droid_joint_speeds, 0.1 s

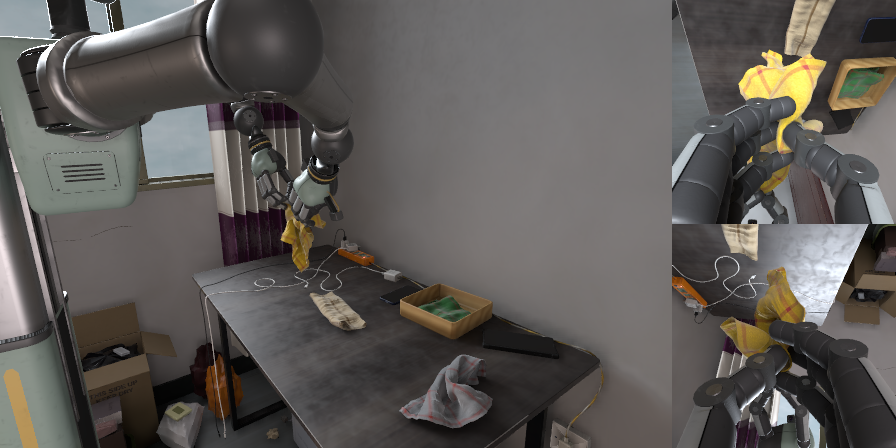R joints 95 64 -101 124 -41 18 -35, 456 -97 1081, 4 72 -69, -98 -11 -17, 0, tips 0 -6 146, 23 -2 145, 0 10 150, -23 -2 145. L joints 120 36 -116 132 -50 -3 12, 457 51 1089, 26 -33 -91, 96 17 21, 0, tips 0 7 145, 23 -1 145, 0 -9 149, -23 3 145. Torso joints 811. Base. Camera 147 -872 1255, 43 87 -23, 89 -45 -4

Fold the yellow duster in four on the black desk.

[0.00, 0.00, 0.00, 0.00, 0.00, 0.00, 0.00, 1.00, 0.000, 0.000, 0.000, 0.000, 0.000, 0.000, 0.000, 0.000, 0.000, 0.000, 0.000, 0.000, 0.00, 0.00, 0.00, 0.01, 0.00, 0.00, 0.00, 1.00, 0.000, 0.044, 0.011, 0.000, -0.044, 0.007, 0.000, -0.040, 0.007, 0.000, -0.049, 0.007, 0.000, 0.000, 0.000, 0.00]
